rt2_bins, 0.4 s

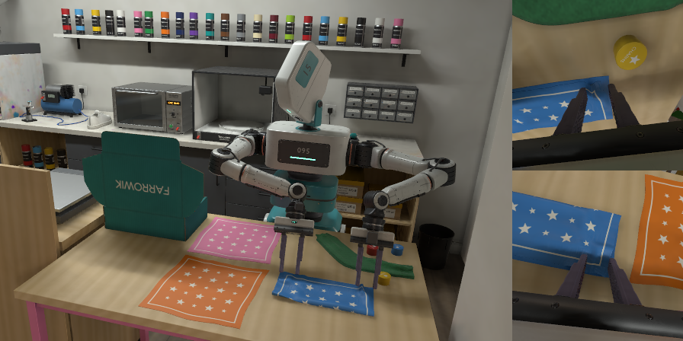R 547 42 26, 58 5 -81, 10 -100 0, 40. L 545 284 27, 43 0 -90, -1 100 0, 40. Base. Camera 1704 225 747, -92 -24 -32, -27 96 4

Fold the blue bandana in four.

0 118 117 154 128 129 128 175 136 113 150 128 143 128 175 128 128 128
